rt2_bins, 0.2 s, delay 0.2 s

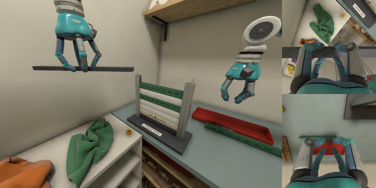R 421 -429 221, 2 0 -100, 99 -15 2, 28, tips 0 -21 123, 21 0 123, 0 20 123, -21 0 123. L 495 94 337, 0 -1 -100, 44 -90 1, 36, tips 0 25 122, 25 0 122, 0 -25 122, -24 0 122. Base. Head -12 21. Camera 168 -19 365, 91 -19 -36, -20 -98 0

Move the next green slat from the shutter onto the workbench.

0 133 150 155 128 128 128 199 128 128 128 128 128 128 128 128 128 128 128 128 128 128 128 128 128 128 211 128 128 128 128 128 128 128 128 128 128 128 128 128 128 128 128 128
